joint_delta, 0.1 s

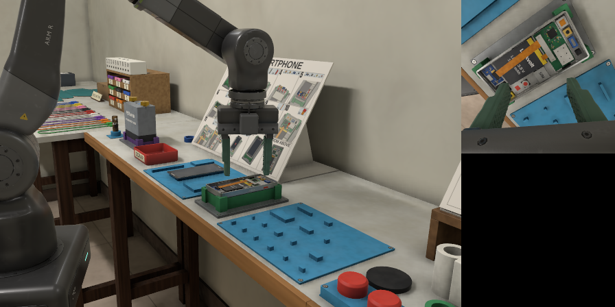R joints -13 26 96 0 58 -72, 490 34 74, 0 0 -100, 100 -9 0, 65. Torso joints 345. Camera 340 -779 333, 14 95 -27, 99 -14 0

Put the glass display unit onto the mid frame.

R500500500500500501505
